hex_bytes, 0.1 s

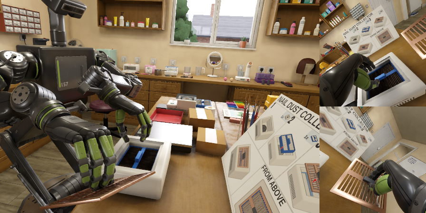R -91 243 318, 38 84 -39, 82 -50 -28, 9, tips 15 31 124, 21 55 126, 4 56 126, -12 49 122, -28 51 109. L -60 277 558, 20 96 -18, -95 23 19, 36, tips 15 -21 124, 21 -72 125, 4 -72 125, -12 -73 122, -27 -75 109. Base. Camera 394, 2 30 96, 100 -6 0

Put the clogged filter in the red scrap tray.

800800800800800800FFF8008008008008008008008008008008008008008008007F47F782A7CA7EF7ECA307FF7E27FF80181780080081B80080081F80080181E804800800800
